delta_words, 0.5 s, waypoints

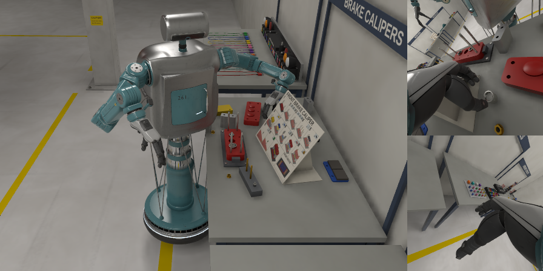R -170 757 1078, 0 100 0, 65 0 -76, 96, tips 15 -12 123, 21 106 124, 4 106 125. L 372 985 1798, 0 100 1, 70 -1 71, 50, tips 15 -14 125, 24 -79 126, 7 -79 126. Base. Camera 1074, 1 53 85, 100 -1 0

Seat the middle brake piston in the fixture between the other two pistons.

R right 0t500500500 L right 3 down 57 near 2 tipaway 0 open 1t500500500i500500500m500500500 B500500500
